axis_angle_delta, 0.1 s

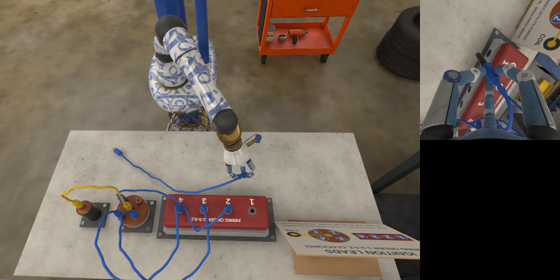R 598 317 195, 24 27 -93, 97 0 25, 18, tips 0 -17 144, 17 8 146, -14 7 146. Base. Camera 960 234 1014, -52 -4 -85, -2 100 -3

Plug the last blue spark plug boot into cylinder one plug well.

position: 2.5 0.7 0.8; rotation: -0.32 -0.57 0.76 9.9; gripper: 0.3; thumb: 0.0 0.4 -0.1; index: -2.2 -0.7 -1.2; middle: 2.3 -0.2 -1.2
